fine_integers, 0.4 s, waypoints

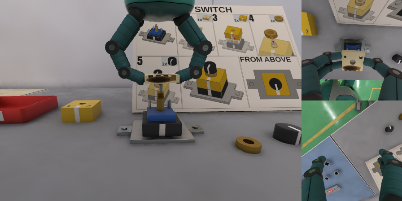R 489 -235 176, 0 0 -100, 0 100 0, 126, tips 0 -75 146, 12 74 147, -12 74 147. L 367 128 78, 0 0 -100, 48 -87 0, 42, tips 0 32 130, 12 -27 131, -12 -27 131. Base. Camera 172 42 105, 86 44 -24, 45 -89 0
48877,-23478,17635,5,31405,2,12610,0,-7489,14559,1152,7364,14674,-1152,7364,14674,36683,12848,7799,30388,7859,69,4176,0,3193,12970,1151,-2701,13094,-1152,-2684,13062,0,0,0

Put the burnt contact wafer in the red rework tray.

48879,-23446,17608,5,31405,-1,12610,0,-7487,14560,1152,7360,14675,-1152,7360,14675,33856,28285,9240,30406,7869,44,2716,0,2735,12850,1152,-2289,12934,-1151,-2366,12901,14,-14,2
